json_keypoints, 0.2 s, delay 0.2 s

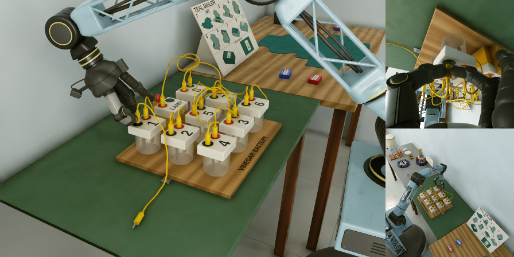R 717 131 117, -48 -19 -86, 37 -93 -1, 5, tips 0 -17 159, 30 95 176, 0 11 161, -30 104 173. Base. Camera 215 894 598, 35 -80 -50, -92 -40 0
{"arm": {"points": [774.3, 153.0, 220.0, 712.1, 142.0, 117.2, 721.2, 119.2, 117.0], "thumb": [0.0, -16.5, 159.1], "index": [30.3, 94.9, 176.2], "middle": [0.0, 11.3, 161.1], "ring": [-30.3, 103.7, 173.0]}, "base": [0.0, 0.0, 0.000]}

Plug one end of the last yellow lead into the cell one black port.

{"arm": {"points": [773.6, 152.8, 218.2, 711.1, 142.4, 115.5, 720.7, 118.3, 115.4], "thumb": [0.0, -17.6, 159.1], "index": [30.3, 94.8, 176.0], "middle": [0.0, 12.2, 161.1], "ring": [-30.3, 105.2, 172.5]}}
